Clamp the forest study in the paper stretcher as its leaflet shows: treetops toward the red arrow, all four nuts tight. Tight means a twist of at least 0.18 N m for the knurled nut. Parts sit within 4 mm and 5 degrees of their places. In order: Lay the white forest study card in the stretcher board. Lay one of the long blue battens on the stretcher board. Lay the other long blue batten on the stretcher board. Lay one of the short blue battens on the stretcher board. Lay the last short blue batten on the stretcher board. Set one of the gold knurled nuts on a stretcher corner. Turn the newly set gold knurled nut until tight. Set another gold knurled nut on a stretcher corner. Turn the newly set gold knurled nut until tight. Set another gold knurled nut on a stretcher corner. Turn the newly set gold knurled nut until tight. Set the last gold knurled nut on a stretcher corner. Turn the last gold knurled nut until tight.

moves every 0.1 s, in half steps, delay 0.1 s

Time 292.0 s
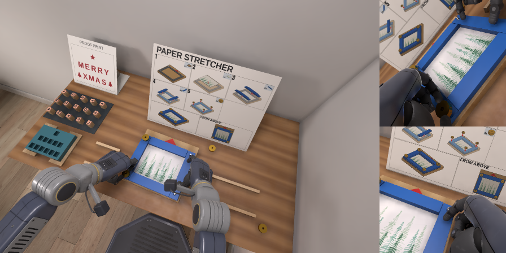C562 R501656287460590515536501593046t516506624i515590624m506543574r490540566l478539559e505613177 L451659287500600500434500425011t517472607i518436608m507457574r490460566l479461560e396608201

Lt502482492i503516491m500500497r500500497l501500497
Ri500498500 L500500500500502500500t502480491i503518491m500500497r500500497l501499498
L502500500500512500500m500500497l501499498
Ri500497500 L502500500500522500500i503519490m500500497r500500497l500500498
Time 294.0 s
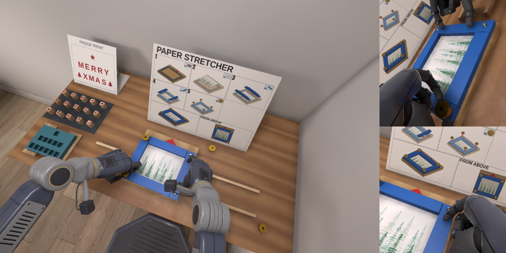C562 R501656288460590516536500593049t516502623i515589624m506543574r490540566l478539559e505613177 L451659287500600500416500447019t518477607i519429608m507457570r491461561l479461555e396610206

Rt495499500 Lt499500500m500500502r500500502l500500502
Li499500500r500500502
R497514492t497499500 L500498500l500500502
R497504492i500497500 L500486500r500500502
R499490492 L500472500502498500500r499499501l500499501
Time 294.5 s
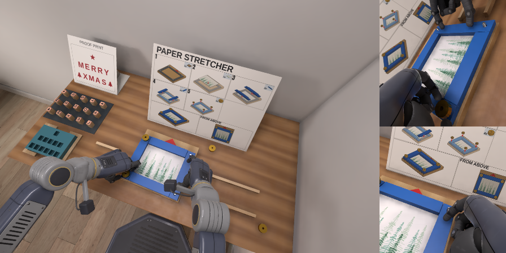C562 R501656287460590515536500593049t515503623i515590624m506543574r490540566l478539559e505613177 L451659287500600500415500447019t517477607i517429608m507457574r491461564l479462558e396610206

R503468490500500496500t498500501 L494452501504498498500r499499501
R511448487503500492500t501503499i500497495 L484438501506500497500
R526448476507502487500t503510492i501490483 L464434503515498491500
R541456467512504479500t503513483 L447440507523496488500
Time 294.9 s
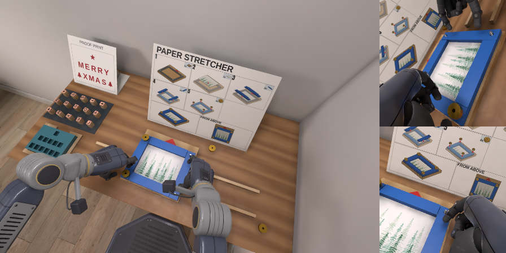C562 R502650286462591515536500593047t513502624i515585623m506543574r490540566l478539559e505613176 L449649288501600503416502446019t517477607i517429608m507457574r490460566l479461559e395609205

R550466458513504471500t502510485i502492490 L433446512527494486500
R558474455515504469500t501509490i501498497 L425450514529494484500
R560478455517504467500t500503497i500497500 L420450515530492482500
R560478455515504467500t500504499i500499500 L416448519528492482500
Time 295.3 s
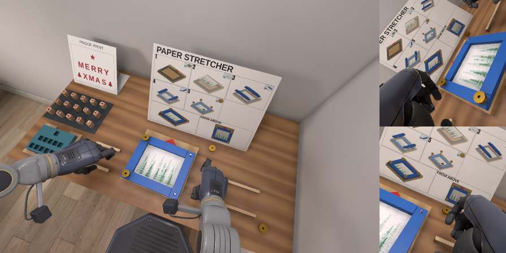C562 R513642278481595525537484591027t516517607i517575608m506543574r490540566l478539559e502608164 L436637291511597522419522445019t517477607i517429608m507457574r490460566l479461559e394603193

R560480455515504469500t500501500i500498500m500500499r500500499 L416448519524492482500
R562482455513504471500t500501500i500499500m499500500r499500500 L422452519517492483500
R566490455506504478500t500501499i500498499m500500499r500500499 L440464515513494487500
R570500454495502486500t500501500i500501500m500500501r500500501 L463478511509496491500
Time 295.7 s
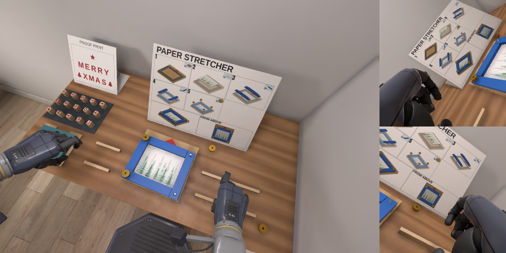C562 R527638268505594535534465588023t516520607i517573608m506543574r490540566l478539559e499600152 L419625296522589539427541446019t517477607i517429608m507457574r490460566l479461559e396601189

R579512451484500497500i500501500e560484475 L484490505
R585522449474500504500e580490485 L496498502
R587524449469500507500
R587526449469500509500t500499500
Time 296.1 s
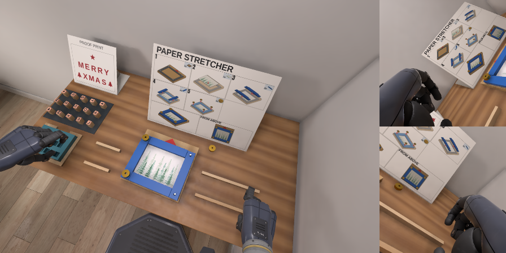C562 R544640257509596525533473591023t516521607i517573608m506543575r490540567l478539559e511596146 L414622297525587543430547446019t517477607i517429608m507457574r490460566l479461559e398602191

R578528455473500510500m500500499r500500499
R566532461475500508500
R544538474484500505500
R525542486492500501500
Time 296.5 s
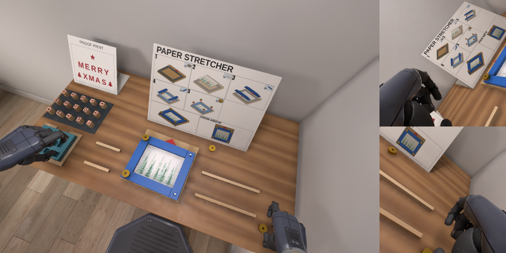C562 R561646246501600504533495594023t516520607i517573608m506543574r490540566l478539559e525595147 L414622297524587543430546446019t517477607i517429608m507457574r490460566l479461559e398602191

R513534493496500500500
R502524496
R498512500
hold
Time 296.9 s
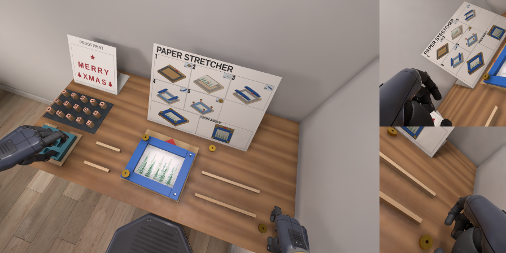C562 R564654244500600500533500595023t516520607i517573608m506543574r490540566l478539559e527595148 L414622297524587543430546446019t517477607i517429608m507457574r490460566l479461559e397602191

hold
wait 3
R502500500
hold
hold
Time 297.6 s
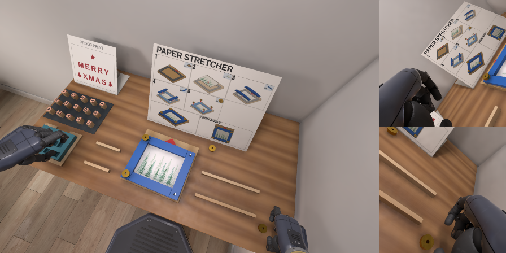C562 R565654244500600500533500594023t516520607i517573608m506543574r490540566l478539559e527595149 L414622297524587543430546446019t517477607i517429608m507457574r490460566l479461559e397602191

hold
R498506500
R498512500
R498522498
R498532500
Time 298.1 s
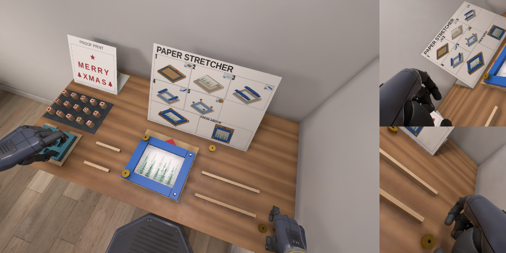C562 R565656244500600500533500594023t516520607i517573608m506543574r490540566l478539559e526596149 L414622297524587543430546446019t517477607i517429608m507457574r490460566l479461559e397602191

R498538500
R500536500
R500532500
R498526500
